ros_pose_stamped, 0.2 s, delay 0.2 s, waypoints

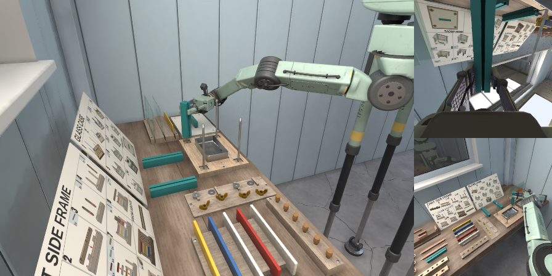R 743 -438 886, 82 57 0, -57 82 0, 29. Base. Camera 1004 507 1252, -31 -84 -45, -94 35 -1
pose: {position: {x: 0.7427, y: -0.4379, z: 0.8864}, orientation: {x: -0.210, y: 0.674, z: 0.212, w: 0.676}}
gripper: {position: 0.0291}
base: {forward: 0.0000, left: 0.0000, turn_left: 0.000}

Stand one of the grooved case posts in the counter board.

pose: {position: {x: 0.7430, y: -0.4375, z: 0.8611}, orientation: {x: -0.210, y: 0.675, z: 0.210, w: 0.675}}
gripper: {position: 0.0010}
base: {forward: -0.0001, left: 0.0004, turn_left: 0.000}
